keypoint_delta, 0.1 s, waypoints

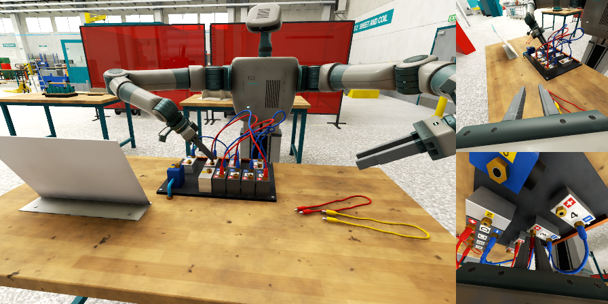R -74 372 932, 59 77 22, -35 0 94, 13. L 323 225 532, -73 55 41, 48 -2 88, 34. Base. Camera 1327, 0 36 93, 100 0 0

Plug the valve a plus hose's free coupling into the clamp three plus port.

R501504500497499512506499487 L500501498501499502500500502 B500500500
